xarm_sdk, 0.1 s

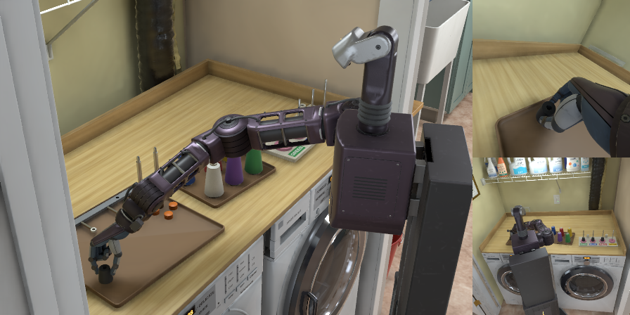R 626 135 47, -3 38 -92, 99 11 1, 13, tips 13 20 104, 12 55 105, 5 36 57, -8 34 52, -17 33 47. Base. Camera 107 1213 1054, 16 -84 -52, -98 -19 0
arm.set_servo_cartesian([625.7, 135.2, 47.3, 179.5, -22.4, 96.3])
arm.set_gripper_position(134)
arm.move_thumb(12.9, 20.5, 104.2)
arm.move_index(12.5, 55.1, 105.1)
arm.move_middle(5.4, 36.3, 57.3)
arm.move_ring(-8.1, 33.9, 52.2)
arm.move_little(-17.1, 32.7, 46.7)
base.move(0.0, 0.0, 0.0)

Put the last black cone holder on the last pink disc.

arm.set_servo_cartesian([637.3, 99.6, 71.1, 179.6, -22.2, 93.6])
arm.set_gripper_position(0)
arm.move_thumb(13.7, 34.9, 100.4)
arm.move_index(14.5, 41.7, 101.1)
arm.move_middle(5.3, 36.3, 55.7)
arm.move_ring(-8.2, 34.0, 51.3)
arm.move_little(-17.0, 32.7, 45.9)
base.move(-0.1, 0.0, 0.0)
